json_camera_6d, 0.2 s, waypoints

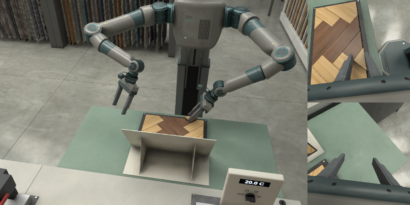R -195 30 1558, -39 86 31, -58 -50 64, 90. L 216 85 1625, -53 62 59, 16 -60 78, 37. Base. Camera 1953, 0 -79 -61
{"right": {"position": [-0.195, 0.030, 1.558], "rotation": [-0.712, -0.070, -0.699, -0.582, -0.498, 0.643], "gripper": 0.090}, "left": {"position": [0.216, 0.085, 1.625], "rotation": [-0.834, -0.508, -0.216, 0.164, -0.601, 0.782], "gripper": 0.037}, "base": [0.000, 0.000, 0.000]}

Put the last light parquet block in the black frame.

{"right": {"position": [-0.194, 0.030, 1.557], "rotation": [-0.712, -0.071, -0.699, -0.582, -0.498, 0.643], "gripper": 0.090}, "left": {"position": [0.215, 0.092, 1.628], "rotation": [-0.834, -0.508, -0.216, 0.164, -0.601, 0.782], "gripper": 0.031}, "base": [0.000, 0.000, 0.000]}
